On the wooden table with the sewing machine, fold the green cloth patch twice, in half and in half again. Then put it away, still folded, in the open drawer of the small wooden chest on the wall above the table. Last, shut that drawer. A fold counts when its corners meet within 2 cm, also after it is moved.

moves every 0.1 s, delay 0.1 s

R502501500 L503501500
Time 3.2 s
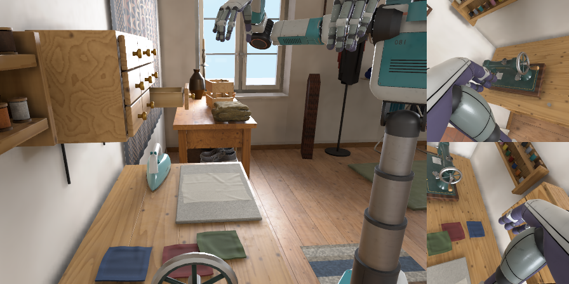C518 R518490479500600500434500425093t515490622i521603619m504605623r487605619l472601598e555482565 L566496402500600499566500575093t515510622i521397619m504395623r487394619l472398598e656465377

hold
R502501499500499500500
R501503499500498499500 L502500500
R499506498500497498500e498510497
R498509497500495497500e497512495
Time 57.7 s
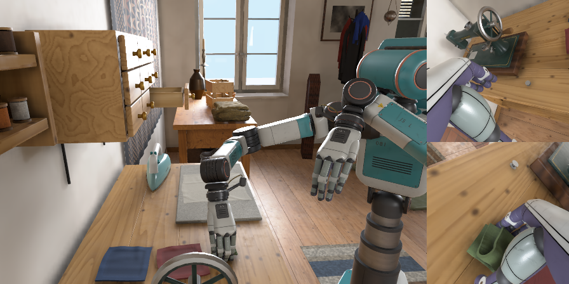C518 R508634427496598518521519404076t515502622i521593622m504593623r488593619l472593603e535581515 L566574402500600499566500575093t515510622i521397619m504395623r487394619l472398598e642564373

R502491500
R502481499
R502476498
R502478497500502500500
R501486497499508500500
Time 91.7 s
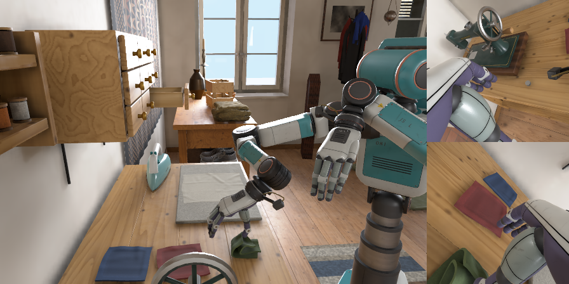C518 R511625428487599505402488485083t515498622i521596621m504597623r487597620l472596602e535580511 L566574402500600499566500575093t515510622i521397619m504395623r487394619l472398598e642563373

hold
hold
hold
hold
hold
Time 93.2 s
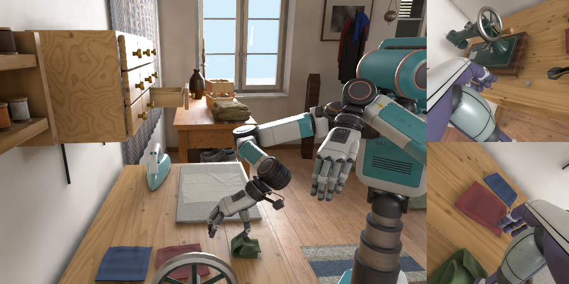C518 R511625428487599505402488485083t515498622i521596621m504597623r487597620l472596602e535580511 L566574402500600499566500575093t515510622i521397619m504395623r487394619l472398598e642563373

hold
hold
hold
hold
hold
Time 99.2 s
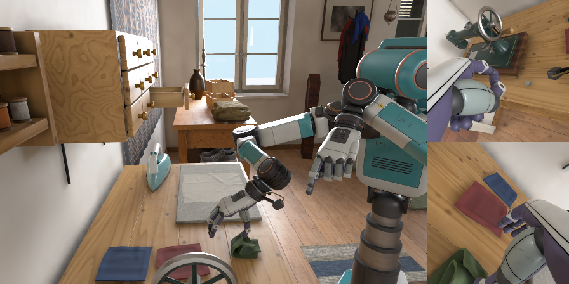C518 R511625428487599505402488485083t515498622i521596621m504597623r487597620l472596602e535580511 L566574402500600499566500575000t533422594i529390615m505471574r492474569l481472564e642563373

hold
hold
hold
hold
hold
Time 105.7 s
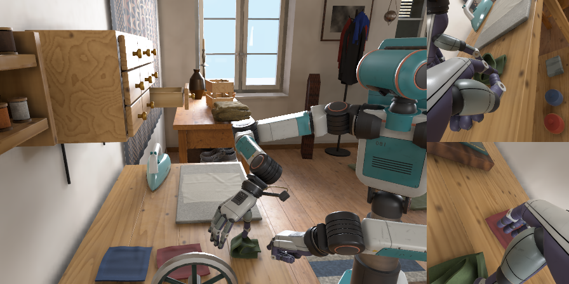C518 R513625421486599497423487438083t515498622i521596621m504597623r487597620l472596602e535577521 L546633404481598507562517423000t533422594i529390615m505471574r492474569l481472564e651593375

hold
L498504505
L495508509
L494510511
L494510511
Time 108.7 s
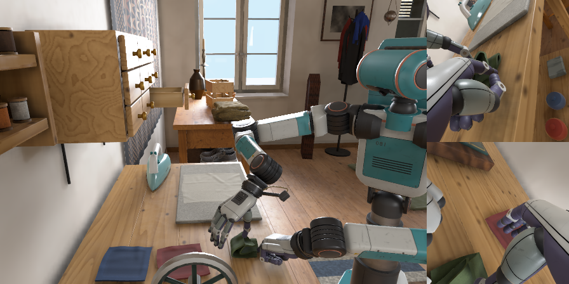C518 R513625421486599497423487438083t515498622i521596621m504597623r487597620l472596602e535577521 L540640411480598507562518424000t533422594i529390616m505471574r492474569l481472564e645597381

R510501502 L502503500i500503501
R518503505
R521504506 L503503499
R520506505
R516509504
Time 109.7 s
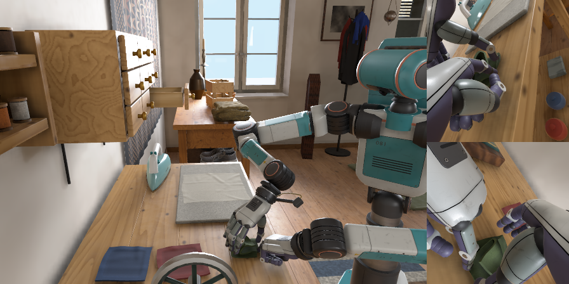C518 R524633425486599497423487438083t515498622i521596621m504597623r487597620l472596602e536580522 L540641411480598508562518424000t533422594i529389615m505471574r492474569l481472564e646597381

R497503500
R500501500 Li500505502
hold
Rt501500500 Li501504503
Li501505503
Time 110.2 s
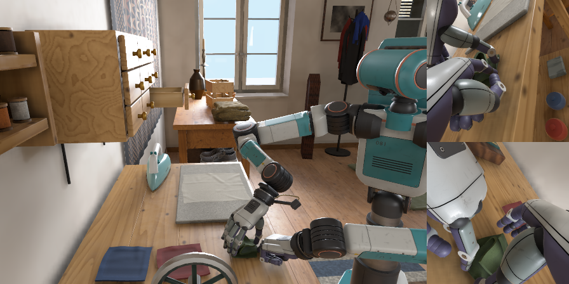C518 R523634425486599497423487438083t515498622i521596621m504597623r487597620l472596602e536580522 L540641411480598508562518424000t533422594i529390615m505471574r492474569l481472564e645597381

hold
hold
hold
Li500504501
hold
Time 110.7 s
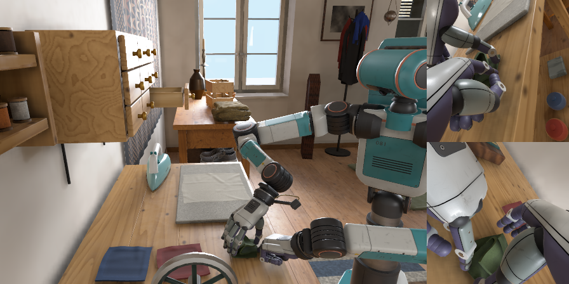C518 R523634425486599497423487438083t515498622i521596621m504597623r487597620l472596602e536580522 L540641411480598508562519424000t533422594i529390616m505471574r492474569l481472564e646597381

hold
hold
Li500504502
hold
hold
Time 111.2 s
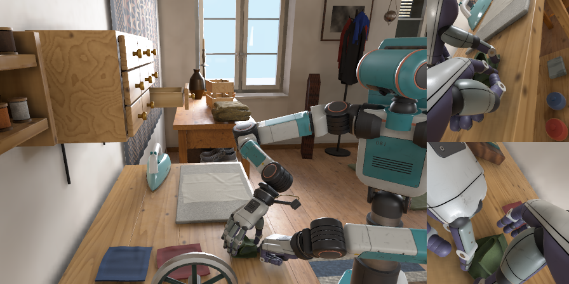C518 R523634425486599497423487438083t515498622i521596621m504597623r487597620l472596602e536580522 L540641411480598508562519424000t533422594i529390616m505471574r492474569l481472564e646597381

Rt500501500
Li500503501
hold
hold
hold
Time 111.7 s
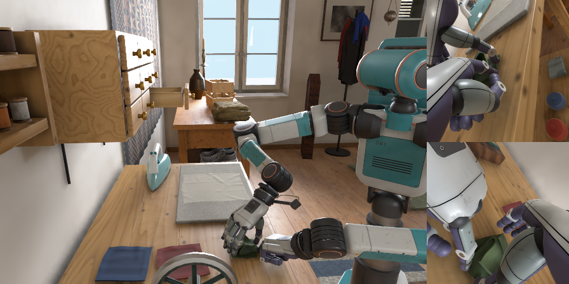C518 R523634425486599497423487438083t515499622i521596621m504597623r487597620l472596602e536580522 L540641411480598508562518424000t533422594i529390616m505471574r492474569l481472564e646597381

hold
Rt499500500
R499500500
R493499499
R489499498
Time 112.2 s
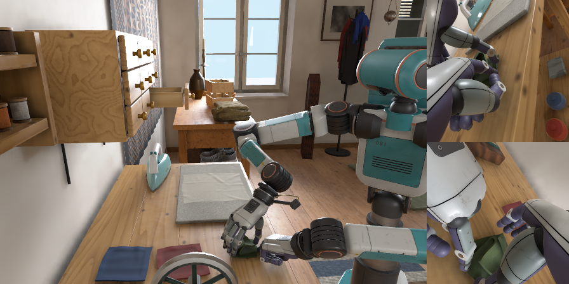C518 R522633425486599497423487438083t515499622i521596621m504597623r487597620l472596602e536580522 L540641411480598508562518424000t533422594i529390616m505471574r492474569l481472564e646597381

R488500498
R488500498
R488500498
R488500497
R489499497
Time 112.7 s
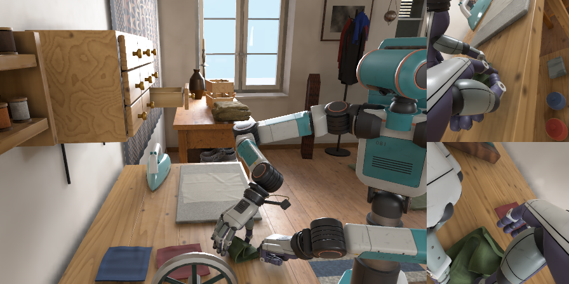C518 R514633423486599497423487438083t515498622i521596621m504597623r487597620l472596602e536579522 L540641411480598508562518424000t533422594i529390616m505471574r492474569l481472564e646597381

R489499497
R489499496
R491500497
Rt501500500
hold
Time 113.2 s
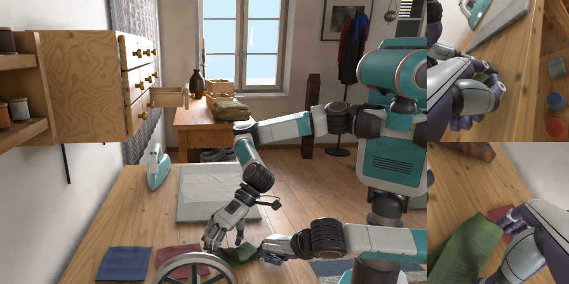C518 R508633422486599498423487438083t514498622i521596621m504597623r487597620l472596602e536579521 L540641411480598508562518424000t533422594i529390616m505471574r492474569l481472564e646597381

hold
hold
hold
hold
hold
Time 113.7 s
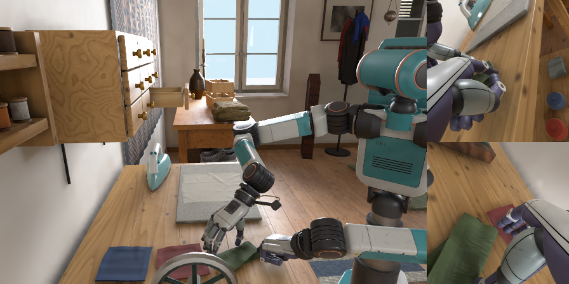C518 R508633422486599497423487438083t515498622i521596621m504597623r487597620l472596602e536579521 L540641411480598508562518424000t533422594i529390616m505471574r492474569l481472564e646597381

hold
hold
hold
hold
hold
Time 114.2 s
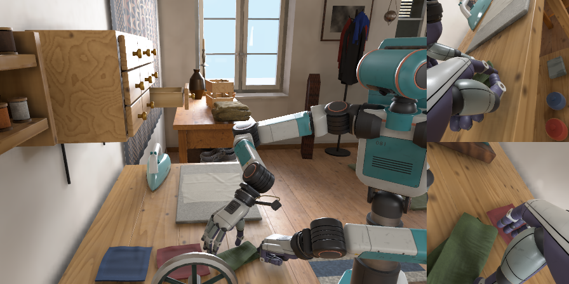C518 R508633422486599497423487438083t515498622i521596621m504597623r487597620l472596602e536579521 L540641411480598508562518424000t533422594i529390616m505471574r492474569l481472564e646597381

hold
hold
hold
hold
hold
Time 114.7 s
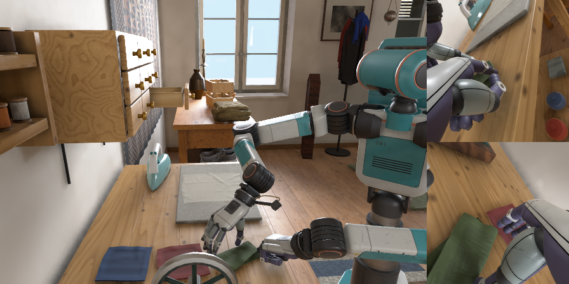C518 R508633422486599497423487438083t515498622i521596621m504597623r487597620l472596602e536579521 L540641411480598508562518424000t533422594i529390616m505471574r492474569l481472564e646597381

hold
hold
hold
hold
hold
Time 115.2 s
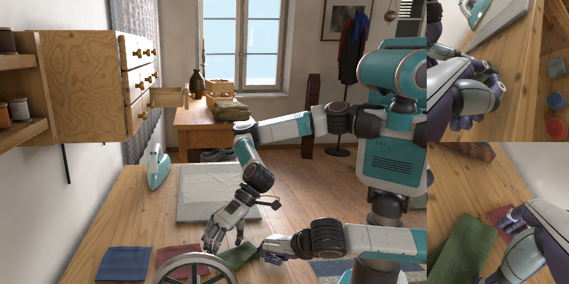C518 R508633422486599497423487438083t515498622i521596621m504597623r487597620l472596602e536579521 L540641411480598508562518424000t533422594i529390616m505471574r492474569l481472564e646597381

Li501503502
hold
hold
hold
Li500502501
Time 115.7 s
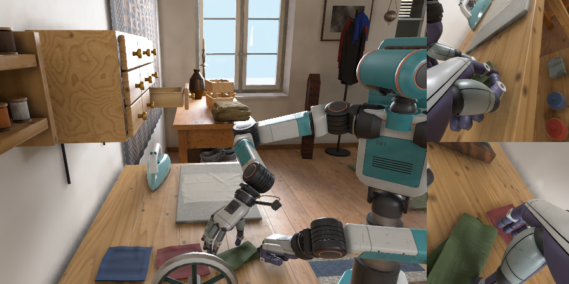C518 R508633422486599497423487438083t515498622i521596621m504597623r487597620l472596602e536579521 L540640411480598508562519424000t533422594i529390616m505471574r492474569l481472564e646597381

hold
hold
Li500503500
hold
Li501501499
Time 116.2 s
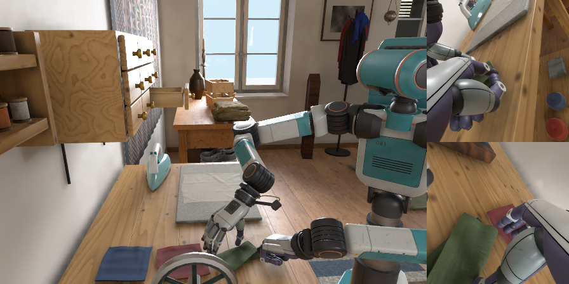C518 R508633422486599497423487438083t515498622i521596621m504597623r487597620l472596602e536579521 L540641411480598508562519424000t533422594i529389616m505471574r492474569l481472564e646597381

hold
hold
Li500502501
Li500503501
Li500503502
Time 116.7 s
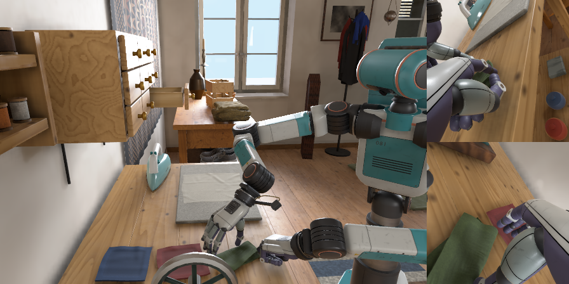C518 R508633422486599497423487438083t515498622i521596621m504597623r487597620l472596602e536579521 L540641411480598507562518424000t533422594i529389614m505471574r492474569l481472564e646597381

hold
hold
R502488500501494499500t500501500i500489502m500499500l500499500 L504494499i500503502
R503477500501489497500t500505500i500484502m500495500r500496500l500497502 L506486497
R505477501501486497500t500508500i500483502m500492500r500493500l500494503 L507482494499499500500i500502501
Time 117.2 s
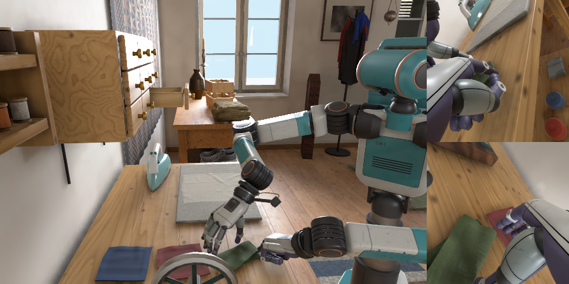C518 R509628422488599497428489431076t515500622i521587623m504595623r487596620l472595602e535576523 L541638411481598507562518423000t533422594i529391617m505471574r492474569l481472564e646595380

R507485501501484498500t500510500i500486500m500490500r500490500l500494502 L507482492500497500500i500499499
R507492500501483499500t500511500i500488500m500489500r500489500l501493502 L508482485500494499500i500498499
R506495500501483499500t500509500i500489500m500489500r500489500l501492502 L509481479500491498500
R506497501501483499500t500507500i500496500m500489500r500489500l500495502 L510481475500489498500e505485489
R505498501502482499500t500506500i500496500m500489500r500489500l500496501e500493505 L511481474500488499500e506485489
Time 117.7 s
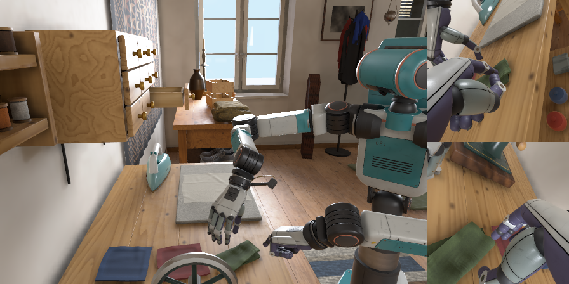C518 R511622422492600496453493412044t515514622i521568623m504578623r487580620l472584606e536572527 L545628401482598504572516432000t533422594i529390616m505471574r492474569l481472564e652590373

R506498501502482499500t500507500m500489500r500489500l500495501 L511481475501488499500e506486491
R506496500501483499500t500508500m500495500r500494500l500492502 L510480476501489499500
R507498500501483499500t500508500m500495500r500494500 L508484479500490498500
R507498500501483499500t499508500m500497500l500492501 L507488483500492499500
R508498500501483499500t499504500l500493500 L505494491
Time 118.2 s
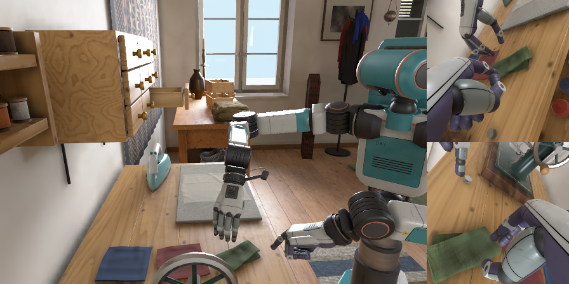C518 R514621422495600497482496402028t515524622i521566623m504568623r487568620l472575608e535570528 L549619390484599502584514447000t533422594i529390616m505471574r492474569l481472564e658584368

R507498500501483499500t500501500i500499500 L502498497500499500500
R507498500501482500500t501505498i500497499m500498499l500497500 L501500501
R508498500501482500500t500502500i499500500m500499500
R508498500501483499500i500501500
R507498501502483499500m500501500
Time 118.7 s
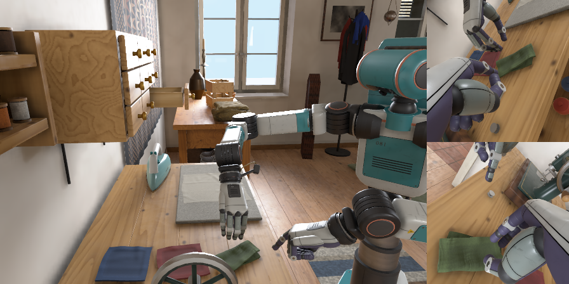C518 R517620422498600497518497402021t515529622i521565623m504565623r487567620l472568608e535570525 L550617388484599501585514449000t533422594i529390616m505471574r492474569l481472564e660583367

R507498500502482499500
R507497500501482499500
R507498500501483500500
R506498500501484500500e498500487
R505499500501490500500
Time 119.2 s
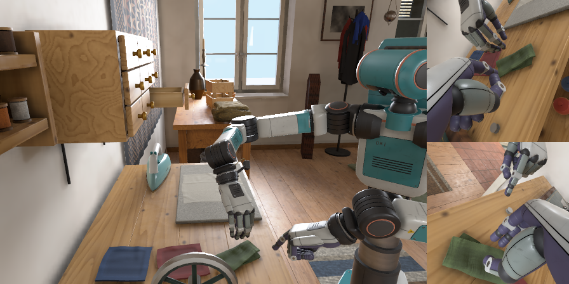C518 R520618422500600499549499413022t515529622i521566623m504566622r487567620l472568608e534571518 L550618388484599501585514449000t533422594i529390616m505471574r492474569l481472564e660583367

hold
hold
hold
R503509495500495502500
R504518491499489505500
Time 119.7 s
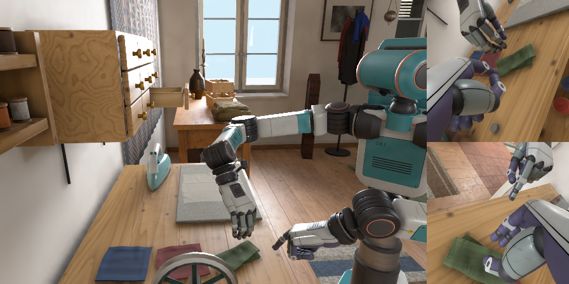C518 R521620422499600499554500416022t515529622i521566623m504566622r487567620l472568608e533571517 L550617388484599501585514449000t533422594i529390616m505471574r492474569l481472564e660583367

R504522488498486506500
R504521489498486506500
R504519492498490504500
R503516495499493503500
R502513498
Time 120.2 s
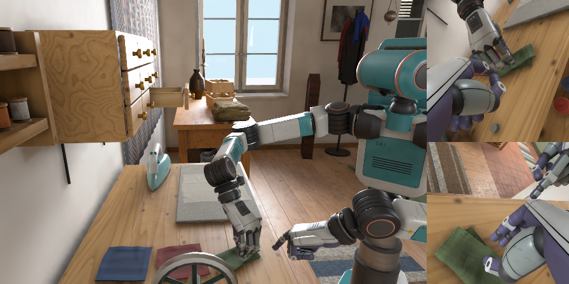C518 R521630417491599495570503428022t515529622i521566623m504566622r487567620l472568608e534576510 L550617388484599501585514449000t533422594i529390616m505471574r492474569l481472564e660583367

R502512499
R502512499
R502511500
hold
R502503501t500501500
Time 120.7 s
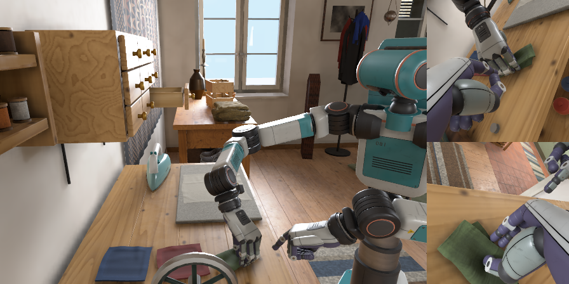C518 R522635416490599495571503430022t515529622i521566623m504566622r487567620l472568608e534579509 L550617388484599501585514449000t533422594i529390616m505471574r492474569l481472564e660583367

hold
hold
Rt501506500i500494499m500494500r500494500
Ri500487497m500490497r500489497
R502503500i500487497m500489497r500488497
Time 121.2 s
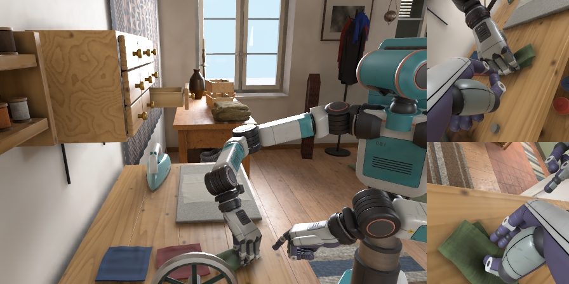C518 R521635416490599495571504430015t515531622i521560622m504561622r487561619l472568608e534579509 L550617388484599501585514449000t533422594i529390616m505471574r492474569l481472564e660583367

Ri499487496m500489496r501488496
Ri499490496m500490496r501490496
Rm501491496r501492497
hold
hold
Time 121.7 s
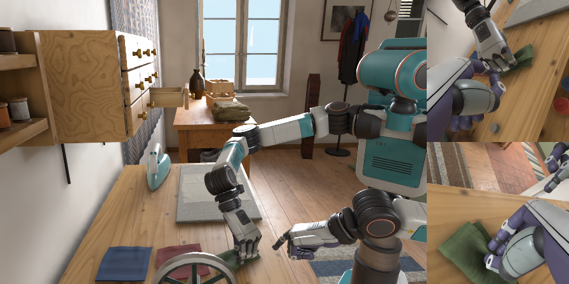C518 R521635416490599495571504430000t515532623i520548618m505546616r489546614l472568608e534579508 L550617388484599501585514449000t533422594i529390616m505471574r492474569l481472564e660583367

hold
R500498502500501499500
R498492503501502498500
R497488503502503498500
R497486503502504499500
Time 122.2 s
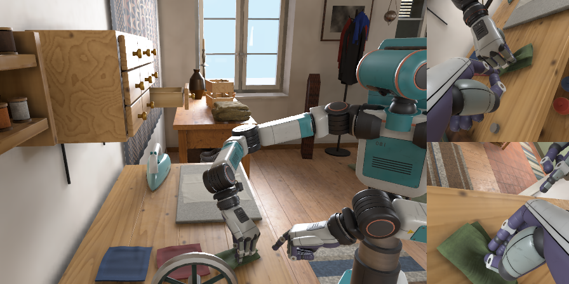C518 R520633417491600496570503428000t515532623i520548618m505546616r489546614l472568608e534578509 L550618388484599501585514449000t533422594i529390616m505471574r492474569l481472564e660583367

R498486502501506499500
R498486501501507498500e499493501
R498486500502507498500
R498487499501507498500
R500493499501505499500
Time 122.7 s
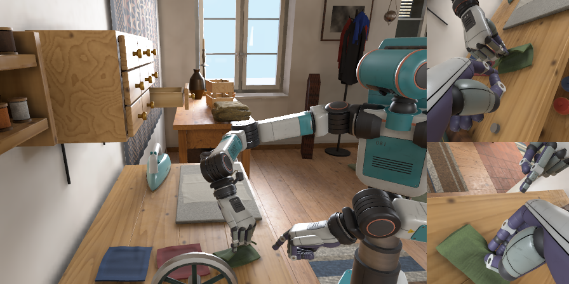C518 R518625417495600500560503420000t515532623i520548618m505545616r489546614l472568608e533574510 L550617388484599501585514449000t533422594i529390616m505471574r492474569l481472564e660583367

hold
hold
hold
hold
hold
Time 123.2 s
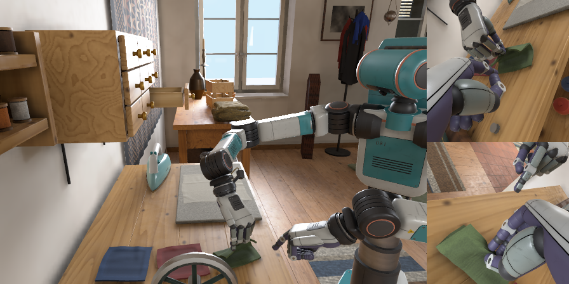C518 R518624417495600501558503419000t515532623i520548618m505545616r489546614l472568608e533573510 L550617388484599501585514449000t533422594i529390616m505471574r492474569l481472564e660583367

R500505500500504500500
R499511499500509500500
R500514499500510500500
R500513500500508501500
R501512500499505501500
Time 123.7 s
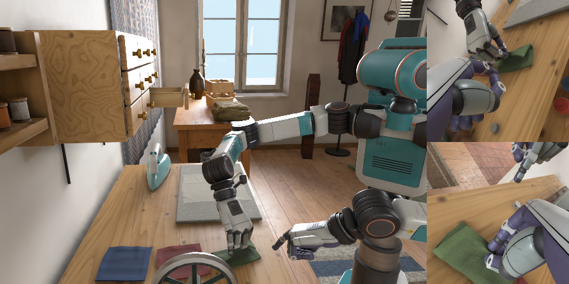C518 R517630417495600501547503412000t514532623i520547618m505545616r489546614l472568608e534575512 L550617388484599501585514449000t533422594i529390616m505471574r492474569l481472564e660583367

R501512499500503500500
R501508499500502500500
hold
hold
hold
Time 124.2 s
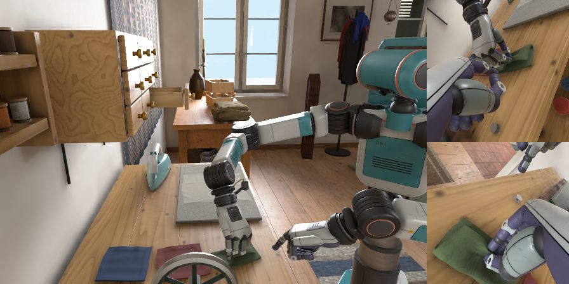C518 R517633417495600501545503411000t514532623i520547618m505545616r489546614l472568608e534576512 L550617388484599501585514449000t533422594i529390616m505471574r492474569l481472564e660583367

R502500500
R502502501
R502505501499501499500
R501507501498502499500
R501507501498502499500
